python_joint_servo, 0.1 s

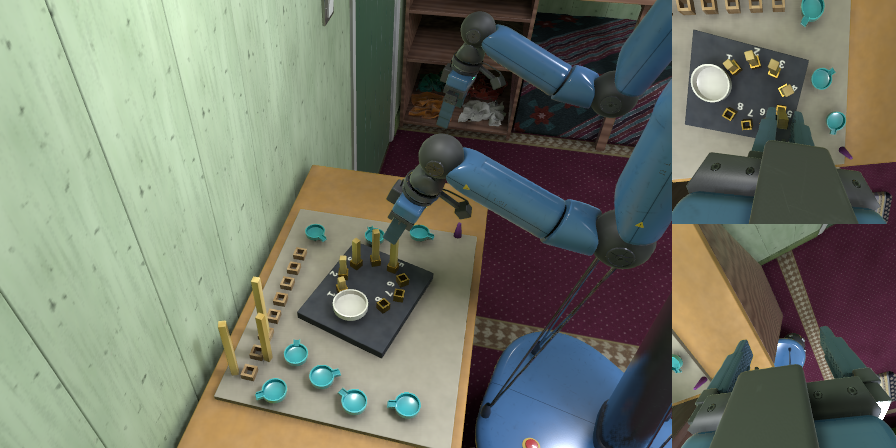R joints -2 10 103 0 -103 2, 523 -200 153, 17 0 -98, 0 -100 0, 94. L joints 5 -4 115 2 -92 -5, 477 243 143, 34 0 -94, -1 -100 0, 22. Torso joints 830. Camera 175 1003 935, 36 -63 -69, -88 -47 -3
right.servo_j([-0.036, 0.170, 1.803, -0.003, -1.798, 0.031])
right.gripper.move(0.094)
left.servo_j([0.088, -0.064, 2.015, 0.033, -1.605, -0.088])
left.gripper.move(0.022)
torso.move(0.830)

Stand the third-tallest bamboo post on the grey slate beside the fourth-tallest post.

left.servo_j([0.092, -0.049, 2.054, 0.033, -1.660, -0.087])
